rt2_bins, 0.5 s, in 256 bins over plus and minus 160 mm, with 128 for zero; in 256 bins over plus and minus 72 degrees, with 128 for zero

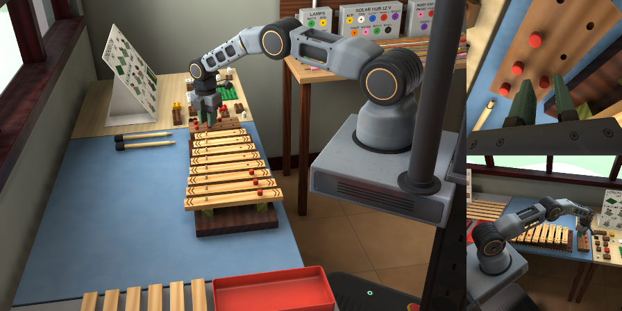R 668 -106 66, 0 0 -100, -100 10 0, 26. Base. Camera -173 1102 805, 45 -73 -52, -86 -50 -5

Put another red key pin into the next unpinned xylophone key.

0 128 128 118 128 128 128 184 128 128 128
